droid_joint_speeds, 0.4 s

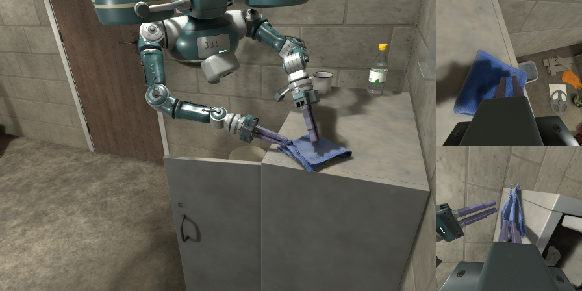R joints 39 14 -69 73 -21 -10 146, 472 89 938, 68 69 -24, -7 -27 -96, 4. L joints 66 21 -62 67 41 -72 77, 550 148 974, 55 0 -84, 50 -80 33, 14. Torso joints 610. Camera 1237 -397 1435, -82 29 -49, 36 93 -7

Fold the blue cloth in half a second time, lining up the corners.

[0.00, 0.00, 0.00, 0.00, 0.00, 0.00, 0.00, 1.00, 0.01, -0.07, -0.10, -0.06, -0.09, -0.10, -0.03, 1.00, 0.000]
